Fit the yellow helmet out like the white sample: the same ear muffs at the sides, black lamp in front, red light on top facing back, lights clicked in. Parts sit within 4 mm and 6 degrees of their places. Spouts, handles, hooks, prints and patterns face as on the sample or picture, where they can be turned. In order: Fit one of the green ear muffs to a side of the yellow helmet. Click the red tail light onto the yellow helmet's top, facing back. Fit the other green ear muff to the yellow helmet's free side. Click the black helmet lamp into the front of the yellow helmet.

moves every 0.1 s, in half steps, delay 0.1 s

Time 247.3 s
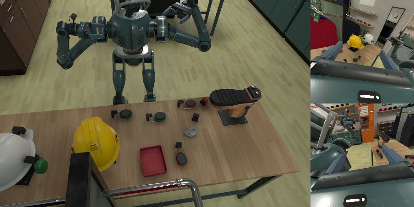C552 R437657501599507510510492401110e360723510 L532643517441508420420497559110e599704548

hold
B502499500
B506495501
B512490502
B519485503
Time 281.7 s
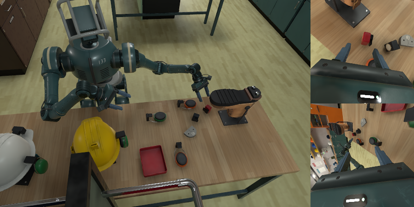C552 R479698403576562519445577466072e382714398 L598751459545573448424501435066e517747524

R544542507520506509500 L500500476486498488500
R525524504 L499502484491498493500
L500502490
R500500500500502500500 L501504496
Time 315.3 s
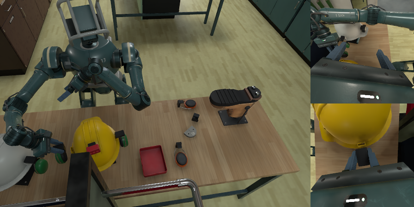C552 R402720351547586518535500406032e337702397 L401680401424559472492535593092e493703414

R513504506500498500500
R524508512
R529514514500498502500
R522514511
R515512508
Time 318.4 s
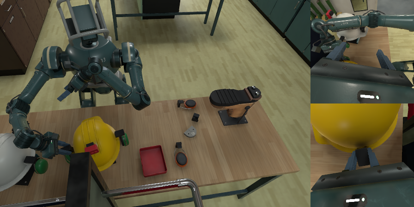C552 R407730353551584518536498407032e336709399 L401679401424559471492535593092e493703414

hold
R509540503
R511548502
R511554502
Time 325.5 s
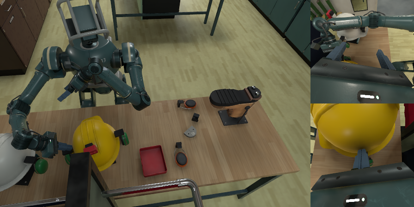C552 R410727354560577521537497407000e336710399 L401679401424559471492535593092e493703414

R502488500503500508540
R498484502501500504540
R494486501500500500540
R492490499500500498534
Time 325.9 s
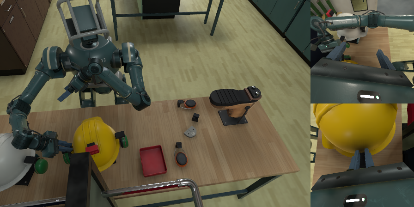C552 R410725354556579523537500407020e338708398 L401679401424559471492535593092e493703414

R494494499
hold
hold
R500500500
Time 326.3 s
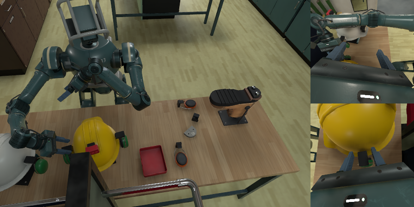C552 R409723354557579523537500407054e337707398 L401679401424559472492535593092e493703414

R498498498 L504502501500500500474
R487484494 L527512506501500494500
R476466492500500500518 L557526511500502488500
R468454503502504502500 L584536517501504482500
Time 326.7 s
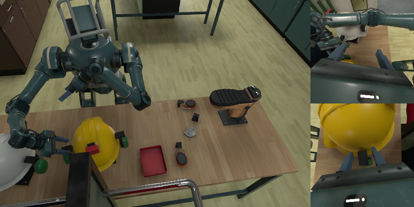C552 R408722354557579523537500407054e337707398 L403680401425560472493535593083e495703414

R467450522506510501500 L601544520503504479500
R473454545508518501500 L607546521502504477500
R482460562510522500500 L607546521502504477500
R492466572512526500500 L607546521502504475500e590500554
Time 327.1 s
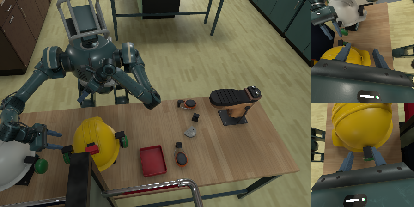C552 R401711359559578520528504404055e328704401 L426690405435571474501535594066e513707422

R500468575514526498500 L607546521502504475500e591498562
R510470575514526498500 L609544521502504475500e593488574
R516474572514526500500 L609546523502504477500e584494581
R524478571514526500500 L611546522502504477500e580492590
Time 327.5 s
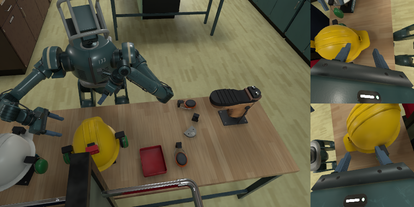C552 R402704375563576516509513401072e319704406 L448699410447582477509533594066e532706438

R529480568514526500500 L609546521502504477500e573486598
R535484565514526500500 L608544519502504475500e563488597
R540486560512526498500 L607544521502504475500e553492599
R545492553512526498500 L609544521502504475500
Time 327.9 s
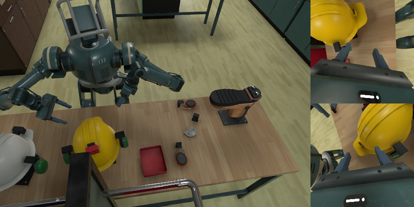C552 R409700389566575510490522403072e317703408 L471709414461590479517529594066e546704458

R550494546514526500500 L609542521502504477500
R555496542514526500500 L611544520502504477500
R561498537514526500500 L611544520502504475500
R563500528514526498500 L609542521502504475500
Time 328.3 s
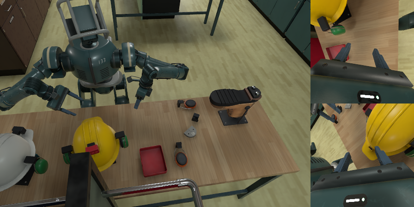C552 R419699398567574504473530409072e322700404 L494718419475595482524525594066e552700481

R566502520514526498500 L611542520502502475500
R567504513512526498500 L609542521502502477500
R570508507512526500500 L609542521502504475500
R574510496514528500500 L611542520502504475500
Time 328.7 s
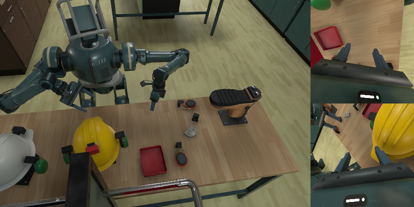C552 R433700402568573498457538418072e333697398 L516727423490598484530518594066e552685501

R577512487514528498500 L611542520500504478500
R576514479512526498500 L608540519500504478500
R575516474512524498500 L609540521502504475500
R576516467512524498500 L611540520502504475500
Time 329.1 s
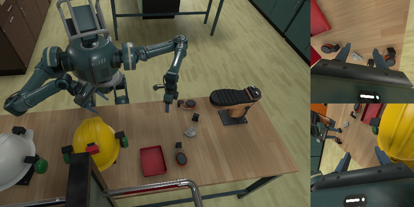C552 R449703399567573492442545432072e348696394 L539735427506599485536512593066e548674510

R573518464512524500500 L609540521502504477500
R570518460510522500500 L609540521500504478500
R566518457510522498500 L606540519500502478500
R556516460508518499500 L590532516501502480500
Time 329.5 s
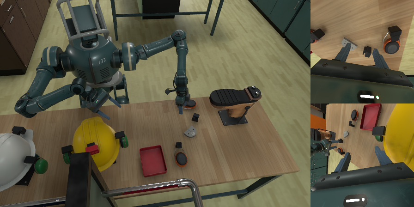C552 R464707392566574487432550446072e361696392 L562744432522597485540505592066e546671512

R545512466506514499500 L567524513501502484500
R525506480 L540514508500502490500
L521508503
R500500500500502500500 L506506499
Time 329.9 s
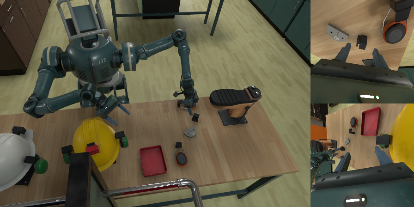C552 R472709386565575484428552454072e367696392 L574748434530594486541500591066e546670512

L502506500
R500500500500500500500
L502502500
L500502498
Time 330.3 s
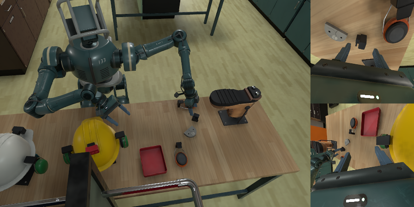C552 R472709386565575484428552454072e367695392 L575750434531594486541500591066e547671512

hold
hold
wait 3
L500498498
hold
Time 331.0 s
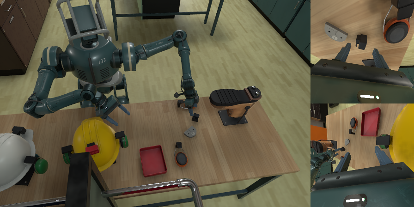C552 R472709386565575484428552454072e367696392 L575750434531594486541500591066e547671511

hold
hold
L507526495
L514552490502498498500
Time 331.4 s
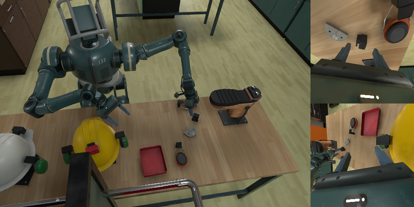C552 R472709386565574484428552454072e367696392 L575751433531594486541500591066e547672511

L516562487
L514554488
L513542492
L511532494
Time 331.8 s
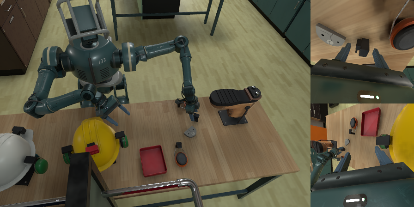C552 R472709386565575484428552454072e367696392 L578762431532594487541499591066e550677506

L506516497
hold
hold
L500500500500500500460
L502500500500500500460
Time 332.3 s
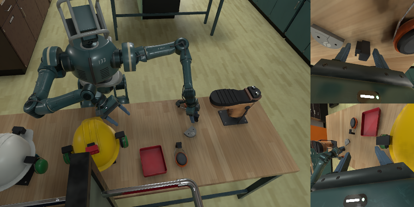C552 R472709386565575484428552454072e367696392 L579765431532594487541499591066e550680505

L500500500500500500460
L500500500500500500460
L500500500500500500460
L500500500500500500460
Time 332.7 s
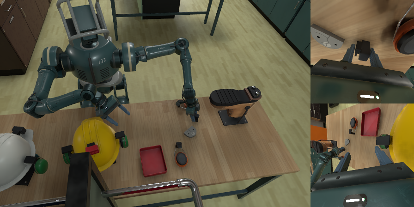C552 R472709386565575484428552454072e367696392 L579765431532594487541499591040e550680505

hold
hold
L500470500
L498440498498498502500
L485430494494494515500
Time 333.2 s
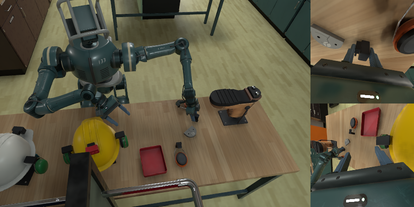C552 R472709386565575484428552454072e367696392 L579763431532594487541499591039e550679505

L470442489490490526500
L450448478489486532500
L432448469489484534500
L415452461489486534500
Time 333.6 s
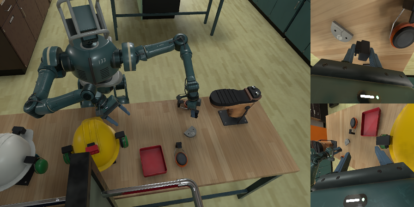C552 R472709386565575484428552454072e367696392 L572749427516597482532512594039e549675508

L406456457489488530500e505520495
L401460453490488528500
L401464453490488528500
L403466453490488526500
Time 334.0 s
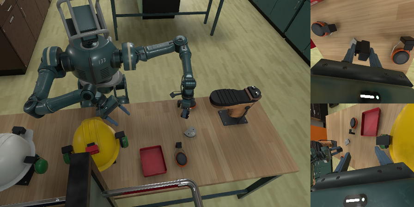C552 R472709386565575484428552454072e367696392 L554740419499597476520523595039e550679507

L401468453492490526500
L399468454492490526500
L399470454492490524500
L401470453491490522500
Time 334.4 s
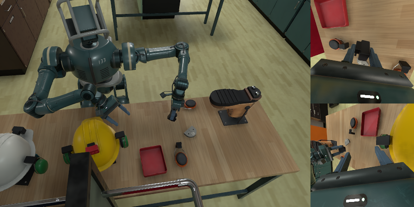C552 R472709386565575484428552454072e367696392 L534734410483594470507532595039e552686501

L401470453491492522500
L401470451492492524500
L403470453491490522500e497548434
L401470451491490522500e492544428
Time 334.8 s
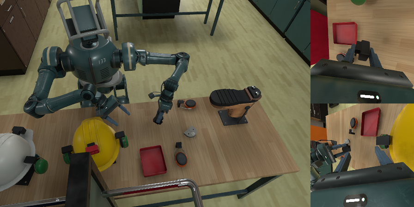C552 R472709386565575484428552454072e367696392 L513727400471588463496537593039e553696489

L401470451493490521500e487540423
L401470453494490523500
L403472455493492521500
L421476462493494517500
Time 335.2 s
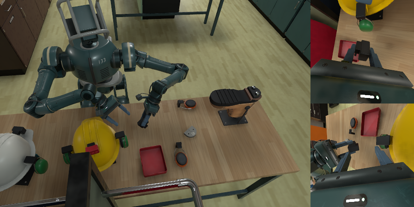C552 R472709386565575484428552454072e367695392 L493721390461581456483540590039e550705473

L441482471494494513500
L465488483495496509500
L483492493499498504500
hold
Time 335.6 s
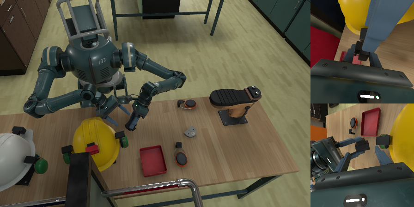C552 R472709386565575484428552454072e367695392 L479717384455575452475542587039e546709462

L498498500
hold
L498498500
hold
hold
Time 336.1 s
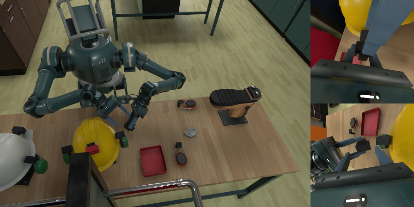C552 R472709386565575484428552454072e367696392 L478716383455575451474541587039e546709461

hold
R513518496
R529536491498500500500
R539546490498502500500
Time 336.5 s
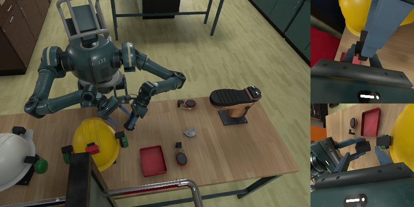C552 R474711385565575484428552454072e368696392 L478716383455575451475541587039e546709461

R537542488498502500500
R529534491
R519524493
R510512496
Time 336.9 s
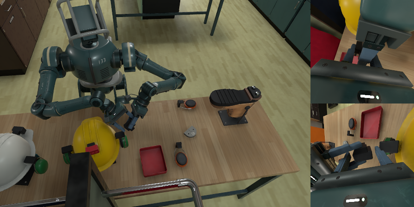C552 R481720383564575482428551454072e374700393 L478716383455575451475541587039e546709461

hold
hold
R500498500500500500460
R500500500500500500460
R500500500500500500460
